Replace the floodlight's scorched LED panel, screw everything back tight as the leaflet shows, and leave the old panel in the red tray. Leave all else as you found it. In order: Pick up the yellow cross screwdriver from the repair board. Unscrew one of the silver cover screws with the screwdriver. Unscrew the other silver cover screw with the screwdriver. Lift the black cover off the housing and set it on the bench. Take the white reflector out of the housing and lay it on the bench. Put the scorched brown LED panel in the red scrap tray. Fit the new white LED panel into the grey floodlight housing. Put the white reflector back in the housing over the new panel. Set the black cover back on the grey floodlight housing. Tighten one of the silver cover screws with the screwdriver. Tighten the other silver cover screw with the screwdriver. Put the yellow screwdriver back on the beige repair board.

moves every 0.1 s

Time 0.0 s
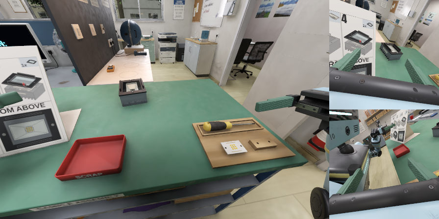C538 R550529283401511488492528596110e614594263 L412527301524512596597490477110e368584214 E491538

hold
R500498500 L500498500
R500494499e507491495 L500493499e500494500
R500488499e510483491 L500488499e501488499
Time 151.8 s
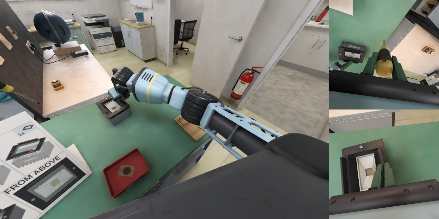C547 R436602371459581541569499572004e527562313 L359546327500594534417481552033e370518236 E482547

R500503500
hold
R500501499
R499500499
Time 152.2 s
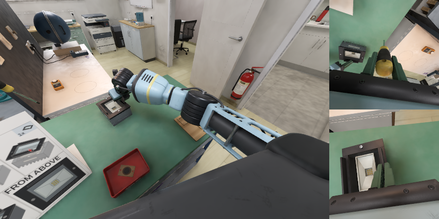C547 R436603371459581541569499572004e527562313 L359546327500594534417481552033e370518236 E482547

R498500500
R498500500500500501500
R499500500500500502500
R501502499
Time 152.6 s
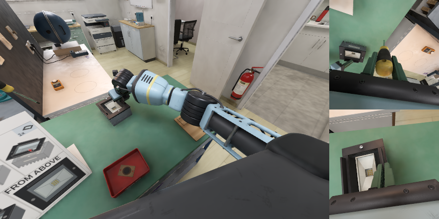C547 R435603371458581541569500572004e526563313 L359546327500594534417481552033e370518236 E482547

R501503499500500502500
R501503500500500502500
hold
hold
hold
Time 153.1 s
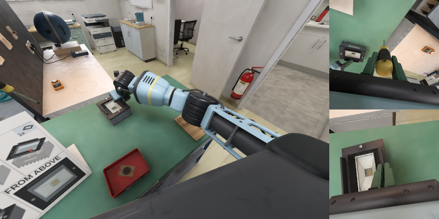C547 R435604371456580541569501572004e528564313 L359546327500594534417481552033e370518236 E482547

hold
R500500500500500500515
hold
hold
hold
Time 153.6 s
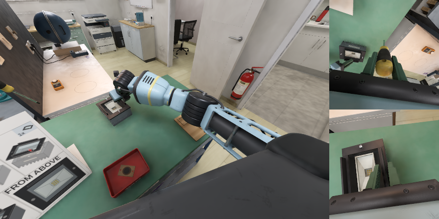C547 R435604371457580541569500572019e527564313 L359546327500594534417481552033e370518236 E482547

R500492500
R500478500
R500469500
R500469500
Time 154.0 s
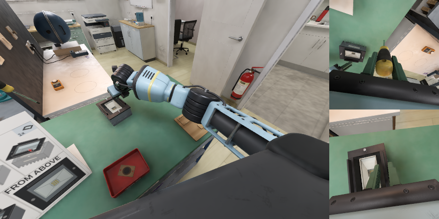C547 R435596371457580541569501572019e528560314 L359546327500594534417481552033e370518236 E482547

R500478499
R500490500
R500498500
hold
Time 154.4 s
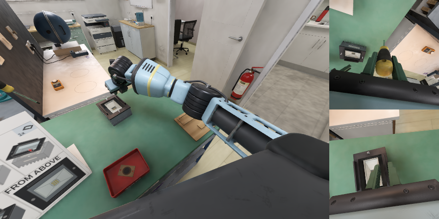C547 R435591371457580541569501572019e528557315 L359546327500594534417481552033e370518236 E482547

hold
B501498500
B503495499
B506490499
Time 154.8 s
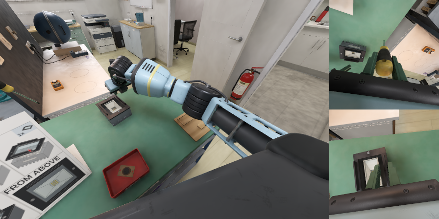C547 R435590371457580541569500572019e528557315 L359546327500594534417481552033e370518236 E482547

B509484498
B511478498
B513474498
B515471497
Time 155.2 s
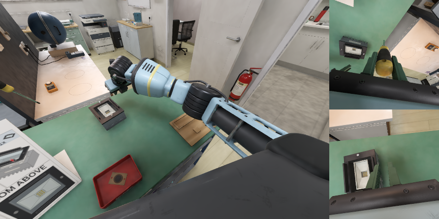C547 R435591371457580541569501572019e528557315 L359546327500594534417481552033e370518236 E482547

B517468497
B519465497
B519464496
B519464496
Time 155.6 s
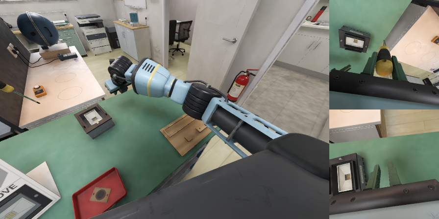C547 R435591371457580541569501572019e528557315 L359546327500594534417481552033e370518236 E482547

B519465496
B518466497
B517468497
B515472497
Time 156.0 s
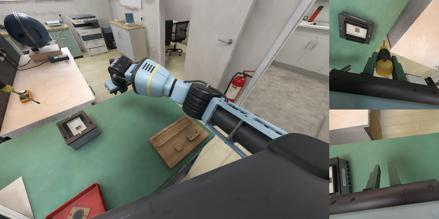C547 R435591371457580541569501572019e528557315 L359546327500594534417481552033e370518236 E482547

B513476497
B511480498
B508484499
B505490499
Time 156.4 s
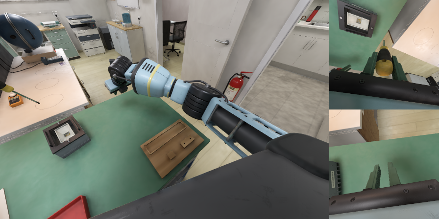C547 R435591371456580541569501572019e528557314 L359546327500594534417481552033e370518236 E482547

B502495499
hold
hold
hold
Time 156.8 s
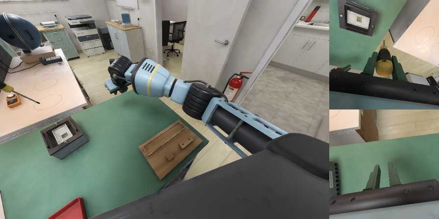C547 R435591371457580541569501572019e528557315 L359546327500594534417481552033e370518236 E482547

hold
R491499488501495502481
R479498474502490503500 L501501500499499500500
R470497463502486504500 L506506501492496499500
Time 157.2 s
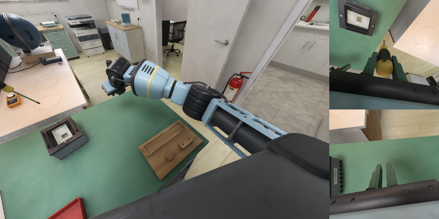C547 R431590366452579539564501577004e528558314 L359546327500594534417481552033e370518236 E482547

R465497456502484506500 L513513503485492498500
R464497454503483506500 L519520506479488498500
R463496453503482506500 L520524507477485498500
R462496452503482506500 L514526506484486499500
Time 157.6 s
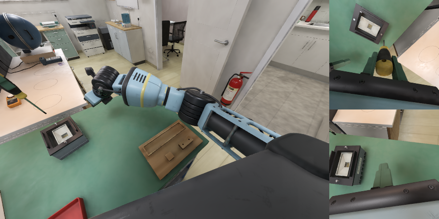C547 R415589346437573528542502591000e523561311 L366554329500600506408498540033e381518252 E482547

R463496452503482506500 L506525504493490500500
R463496452503482506500 L500515501499494500500
R467499455502484506500
R479510470501489504500
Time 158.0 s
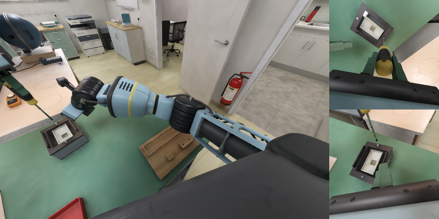C547 R399588326426566513517500599000e516564306 L368561330500600500405500530033e383520256 E482547

R490519487501494502500
R497515496500498501500
hold
hold
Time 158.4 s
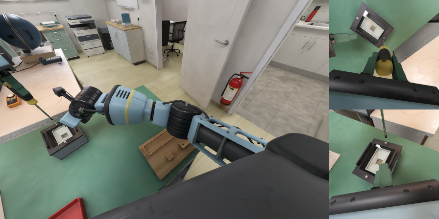C547 R397593322424564509512500599000e514567304 L368561330500600500405500531033e383520256 E482547

hold
hold
L500507498
L500513497
L499513497
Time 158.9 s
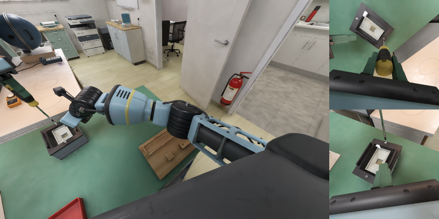C547 R397593322424564509512500599000e514567304 L368563329500600500405500530033e381522255 E482547

L500510498
L500508499500501500500
L501506500500506500500
L501504500500526500500
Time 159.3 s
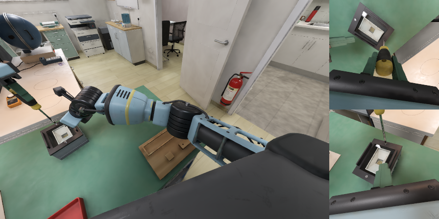C547 R397593322424564509512500599000e514567304 L368566329500600500406500534033e380523254 E482547

L501504500500548499500
L501504500500558499500
L501504499500560499500
L501504499500560499500
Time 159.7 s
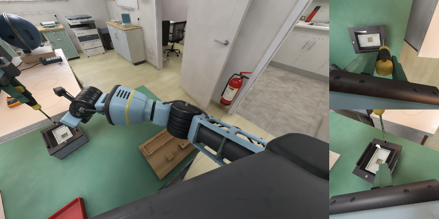C547 R397593322424564509512500599000e514567304 L368566329500600500448500585033e379524254 E482547

L501504499500560499500
L500504498500560499500
L500504498500560499500e498499497
L499504498500560499500
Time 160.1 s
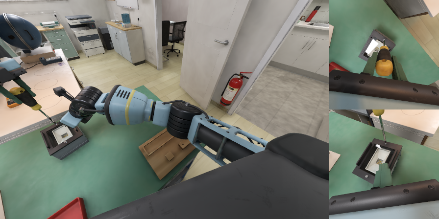C547 R397593322424564509512500599000e514567304 L368566328500600500544500590033e379524253 E482547

L499504498500560499500
L499504498500559499500
L498504499500558499500
L498504499500557499500
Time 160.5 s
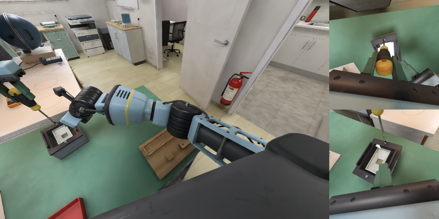C547 R397593322424564509512500599000e514567304 L368567327500600500594500533033e378525252 E482547

L498504499500557500500
L498504500500558500500
L498504500500557499500
L498504501500557499500
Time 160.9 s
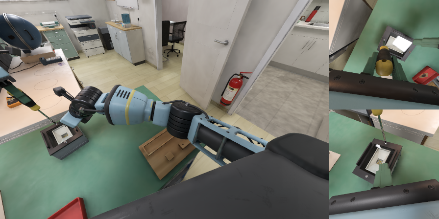C547 R397593322424564509512500599000e514567304 L367567327500600500582500442033e378526252 E482547

L498504501500557500500
L498504502500557500500
L498504502500557499500e502499502
L499504502500558500500
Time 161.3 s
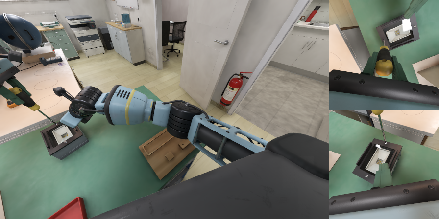C547 R397593322424564509512500599000e514567304 L366567328500600500510500401033e378526253 E482547

L500504502500558500500
L500504502500546500500
L499503501500524500500
hold
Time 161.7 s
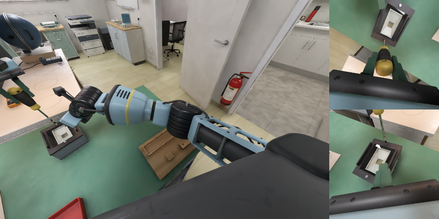C547 R397593322424564509512500599000e514567304 L367566328500600500449500414033e379526254 E482547

hold
L500499500500494500500
L500495500499486500500
L500495500499468500500
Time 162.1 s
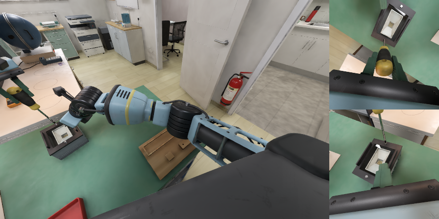C547 R397593322424564509512500599000e514567304 L367566328500600500457500409033e380526254 E482547

L501497499500451501500
L501499498500444501500
L500500498500443500500
L501501499500442500500
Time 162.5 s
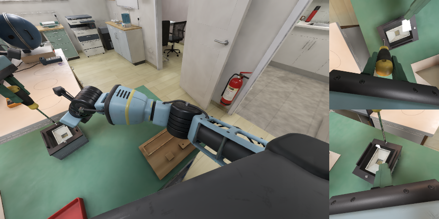C547 R397593322424564509512500599000e514567304 L367565327500600500534500406033e379526253 E482547

L501500499499442501500
L502499500499442501500e501497499
L502500500500442501500
L502500500500442501500
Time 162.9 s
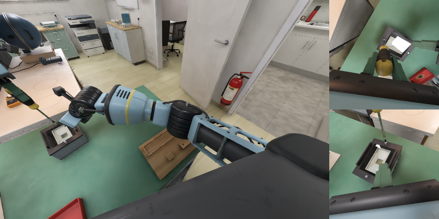C547 R397593322424564509512500599000e514567304 L368565327500600500594500466033e379525253 E482547

L501499500500442500500
L502500501500442500500
L501500501499442501500
L501500501499442501500e503494501
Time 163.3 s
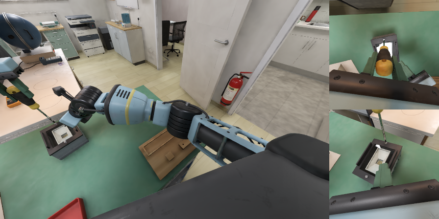C547 R397592322424564509512500599000e514566304 L368565327500600500586500551033e379524253 E482547

L501500501500442501500
L501500502500442501500
L500502502499442500500
L500499502500442500500
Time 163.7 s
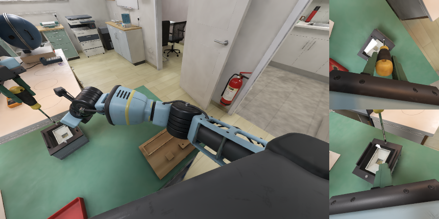C547 R397593322424564509512500599000e514567304 L368566329500600500516500599033e380524254 E482547

L499499501500442501500
L499500501499442501500
L499500501499441500500
L499500501500442501500
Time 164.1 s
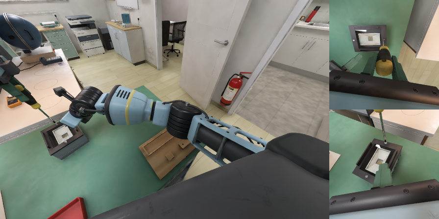C547 R397593322424564509512500599000e514567304 L368565329500600499434501575033e381523255 E482547

L498500500500446501500
L499500500500466500500
hold
L500500500500498500500
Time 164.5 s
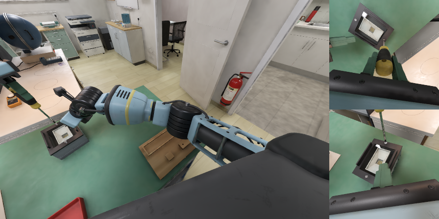C547 R397593322424564509512500599000e514567304 L368566329500600500406500533033e381523255 E482547

hold
hold
hold
L500504500500501500500
L501507500500506500500
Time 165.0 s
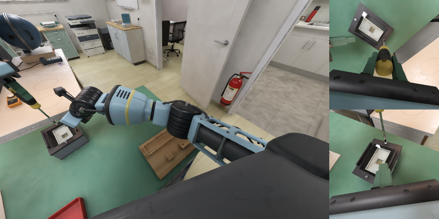C547 R397593322424564509512500599000e514567304 L367566329500600500406500533033e380524255 E482547

L501506499500526500500
L501504499500548500500
L501503499500558499500
L501503499500559499500e499499500
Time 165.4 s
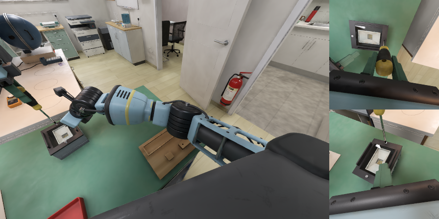C547 R397593322424564509512500599000e514567304 L368567329500600500432500573033e380525254 E482547

L501503499500560499500
L501503499500560500500
L500503499500560500500
L499503498500560499500
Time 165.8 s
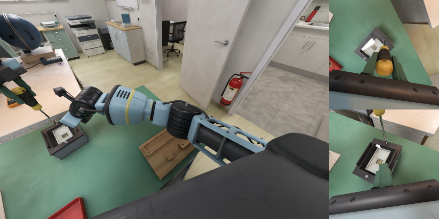C547 R397593322424564509512500599000e514567304 L368567328500600500525500597033e379524254 E482547

L499503498500560499500
L499503498500560499500
L498503499500559499500
L498503499500558499500
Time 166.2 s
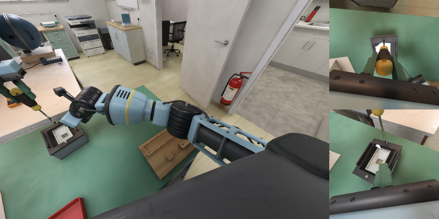C547 R397593322424564509512500599000e514567304 L368567328500600500591500541033e378526253 E482547

L498503499500557499500
L498503499501557499500
L498503500500557499500
L498502501500557500500e501498500
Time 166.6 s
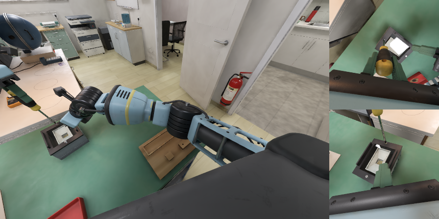C547 R397593322424564509512500599000e514567304 L367567327500600500591500459033e378527253 E482547

L498502501500557500500
L498502501500557499500
L498502501500557499500
L499502501500557500500
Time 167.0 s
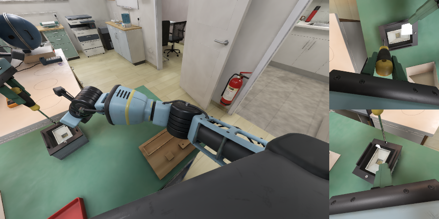C547 R397593322424564509512500599000e514567304 L367567327500600500539500408033e379526253 E482547

L500502502500557500500
L500502502500557499500
L499500501500544499500
L500497500500516500500
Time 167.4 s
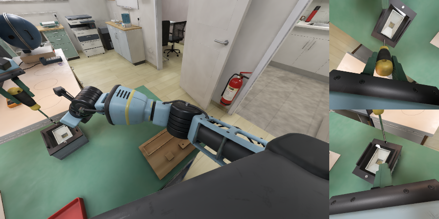C547 R397593322424564509512500599000e514567304 L367567328500600500453500412033e379527254 E482547

L500494500500486500500
L500495499500461500500
L501498498500447501500
L501500498499443501500
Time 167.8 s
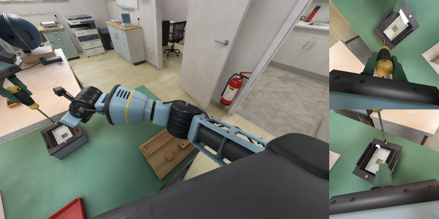C547 R397593322424564509512500599000e514567304 L367565328500600500499500400033e379526254 E482547

L500500499500442500500e499496498
L501500499500442500500
L502499499500442501500
L502500499499442501500
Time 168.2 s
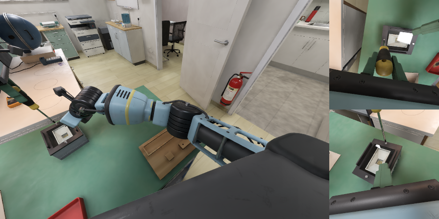C547 R397593322424564509512500599000e514567304 L367565327500600500576500435033e379525253 E482547

L502500500499442500500
L502500500500442500500
L502500500500442501500
L501500500500442501500
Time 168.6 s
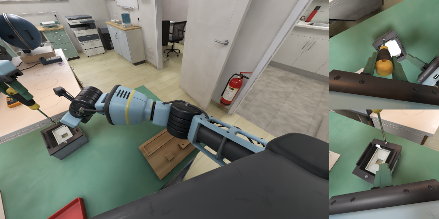C547 R397593322424564509512500599000e514567304 L368565327500600500599500517033e378525253 E482547

L502500501499442501500e502497500
L501500502499442500500
L501499502500442501500
L500499502500442501500
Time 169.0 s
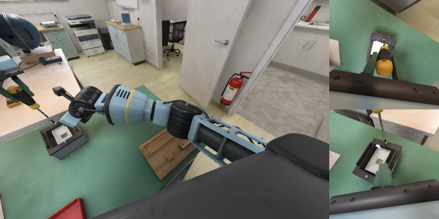C547 R397592322424564509512500599000e514566304 L368565327500600500559500580033e379524253 E482547

L500500501500442500500
L500501501499442500500
L499500502499442501500e504496503
L499500502500442501500
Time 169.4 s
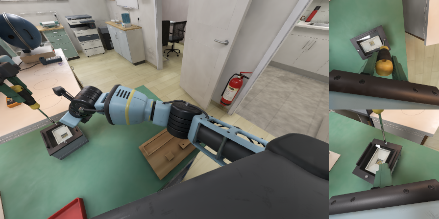C547 R397593322424564509512500599000e514567304 L368565328500600499466501594033e380523254 E482547

L499499501500442501500
L498501500499442500500
L499499500500453500500
L500499500500476500500
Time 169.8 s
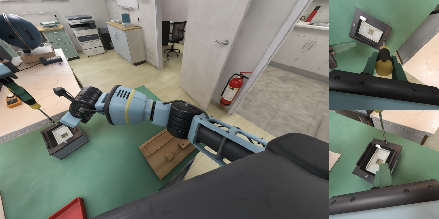C547 R397593322424564509512500599000e514567304 L368565329500600500411500546033e381523254 E482547

L500499500500493500500
L500500500
hold
hold
hold
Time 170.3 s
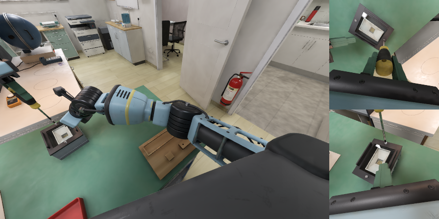C547 R397593322424564509512500599000e514567304 L368565329500600500406500534033e381523254 E482547

L500505500500501500500
L500508500500506500500
L500506500500526500500
L501503500500547500500
